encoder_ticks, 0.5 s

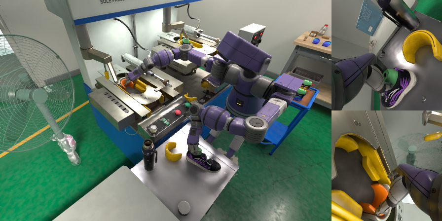R joints 117 101 -102 78 69 -32 -20, 389 -747 122, 0 -60 -80, 100 0 0, 68, tips 15 -8 124, 17 103 125, 5 47 99, -10 38 84. L joints 112 4 -99 92 53 -110 92, 500 -2 90, -10 40 -91, -97 -26 -1, 24, tips 16 -28 124, 21 -68 125, 4 -66 125, -12 -62 121. Torso joints 426. Camera 1021 241 887, -53 -50 -68, -71 71 3
3376,3195,889,2937,2830,1689,1815,68,15,-8,124,17,103,125,5,47,99,-10,38,84,3327,2098,918,3093,2647,799,3093,24,16,-28,124,21,-68,125,4,-66,125,-12,-62,121,426

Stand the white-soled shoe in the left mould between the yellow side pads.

3376,3195,890,2939,2828,1688,1816,96,15,-12,123,21,106,124,4,107,126,-12,107,122,3325,2104,916,3098,2646,802,3093,10,15,-66,106,20,-44,116,4,-55,121,-12,-57,121,426
